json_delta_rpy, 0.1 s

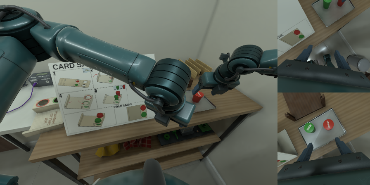R 515 -241 134, 43 2 -90, 4 -100 0, 74. L 345 -66 153, 38 -21 -90, -48 -88 1, 74. Base. Head 6 40. Camera 114 8 445, 76 8 -64, 10 -99 0

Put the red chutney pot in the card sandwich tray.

{"base": {"forward": 4.0, "left": -10.1, "turn_left": 0.6}}
